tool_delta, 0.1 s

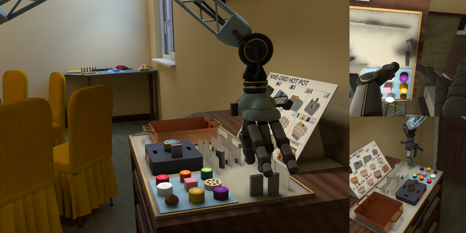R 196 317 836, 1 100 -6, 21 -6 -98, 43, tips 0 -34 176, 30 125 157, 0 32 177, -30 124 157. Camera 424, -1 23 97, 100 4 0

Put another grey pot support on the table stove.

R501499522500500501492t500505500i500500499m500497500r500499500
